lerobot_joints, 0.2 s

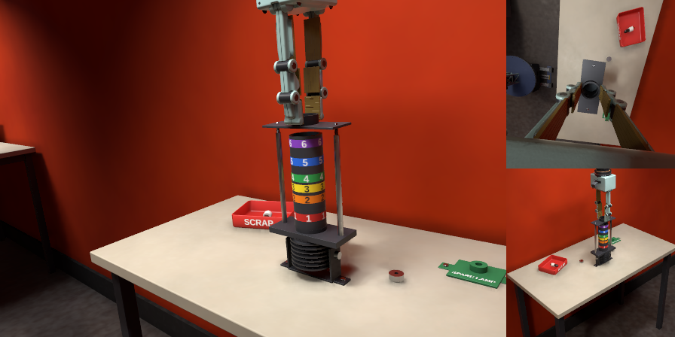R joints -14 43 83 0 55 -75, 883 218 311, -1 0 -100, 100 -1 -1, 47. Torso joints 153. Camera 296 -209 378, 70 67 -22, 67 -73 -9
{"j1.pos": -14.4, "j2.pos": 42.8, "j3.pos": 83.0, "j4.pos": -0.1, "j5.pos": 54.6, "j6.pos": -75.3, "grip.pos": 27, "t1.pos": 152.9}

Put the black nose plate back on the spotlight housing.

{"j1.pos": -14.4, "j2.pos": 43.2, "j3.pos": 83.5, "j4.pos": -0.1, "j5.pos": 53.5, "j6.pos": -75.3, "grip.pos": 21, "t1.pos": 153.0}
